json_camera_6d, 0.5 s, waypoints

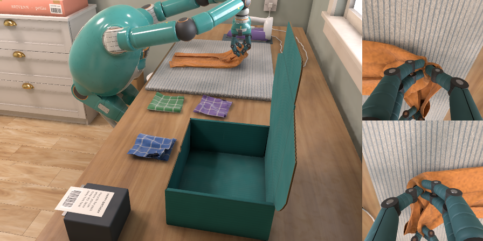R 281 -324 1513, 5 85 53, -99 -4 16, 0, tips 0 -7 146, 12 5 146, -12 3 146. L 305 -392 1626, 5 86 51, 100 -1 -8, 0, tips 0 13 145, 12 -4 146, -12 -2 147. Base. Camera 1382, 0 -85 -53
{"right": {"position": [0.281, -0.324, 1.513], "rotation": [-0.160, 0.527, -0.835, -0.986, -0.042, 0.163], "gripper": 0.000, "thumb": [0.000, -0.007, 0.146], "index": [0.012, 0.005, 0.146], "middle": [-0.012, 0.003, 0.146]}, "left": {"position": [0.305, -0.392, 1.626], "rotation": [0.064, -0.514, 0.855, 0.997, -0.007, -0.079], "gripper": 0.000, "thumb": [0.000, 0.013, 0.145], "index": [0.012, -0.004, 0.146], "middle": [-0.012, -0.002, 0.147]}, "base": [0.000, 0.000, 0.000]}

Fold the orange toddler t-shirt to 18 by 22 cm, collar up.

{"right": {"position": [0.252, -0.354, 1.498], "rotation": [-0.121, 0.524, -0.843, -0.987, 0.024, 0.157], "gripper": 0.000, "thumb": [0.000, 0.024, 0.124], "index": [0.012, -0.019, 0.133], "middle": [-0.012, -0.021, 0.132]}, "left": {"position": [0.273, -0.423, 1.611], "rotation": [0.101, -0.516, 0.850, 0.990, -0.035, -0.139], "gripper": 0.000, "thumb": [0.000, -0.019, 0.126], "index": [0.012, 0.019, 0.132], "middle": [-0.012, 0.024, 0.131]}, "base": [0.000, 0.000, 0.000]}
